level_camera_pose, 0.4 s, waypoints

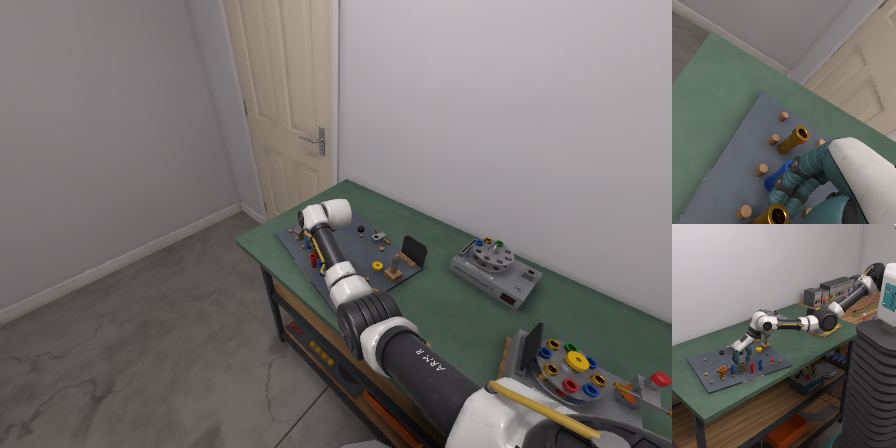R -66 601 636, 0 100 0, -51 -1 86, 14, tips 15 33 124, 24 63 125, 7 61 125, -10 40 62, -21 40 56. Base. Head -22 38. Camera 1524, 0 62 78, 100 0 0
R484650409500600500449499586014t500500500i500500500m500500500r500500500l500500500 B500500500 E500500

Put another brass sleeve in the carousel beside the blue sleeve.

R484644409500600500449499586000t501512497i499492498m499492497r500500496l500500498
